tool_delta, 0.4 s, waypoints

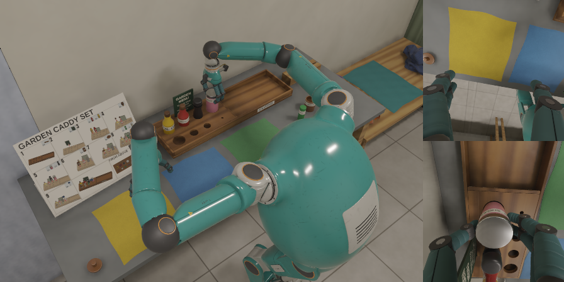R -1 1142 1290, 0 100 -1, 67 0 -74, 45, tips 0 -31 145, 12 31 146, -12 31 146. L -196 1049 767, 0 100 1, 71 0 70, 126, tips 0 75 145, 12 -74 147, -12 -74 147. Base. Camera 2074, 0 74 67, 100 0 0

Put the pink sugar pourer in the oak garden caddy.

R500500509500500500485t500521494i500483496m500483496 L500500500 B500500500
